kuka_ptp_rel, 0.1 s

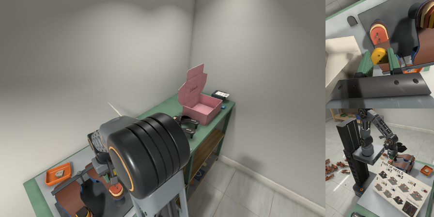R joints 10 4 125 0 51 -1, 397 -56 193, 0 0 -100, 16 99 0, 35. Torso joints 551. Base. Camera -2 98 741, 54 -65 -53, -77 -64 0

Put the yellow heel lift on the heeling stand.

PTP_REL {A1 0.14, A2 -1.25, A3 1.38, A4 0.29, A5 -0.16, A6 -2.44}
GRIP(0.4)
